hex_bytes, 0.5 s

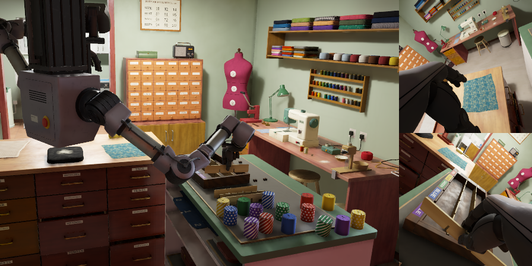R 140 540 1563, -3 100 8, -30 -8 95, 0, tips 15 42 124, 21 55 125, 5 53 125, -12 41 58, -27 38 53. L -573 167 1993, 0 100 0, -64 0 -77, 96, tips 15 12 123, 26 -105 124, 5 -106 125, -16 -106 122, -40 -102 103. Base. Camera 1545, 1 24 97, 100 -3 0

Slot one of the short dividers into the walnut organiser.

84EDFA88E7FE8226D9FFF8008008008008008008008008007FE80A7EC7FD80A7EA800800800800800800000800800800800800800800800800800800800800800800800800800
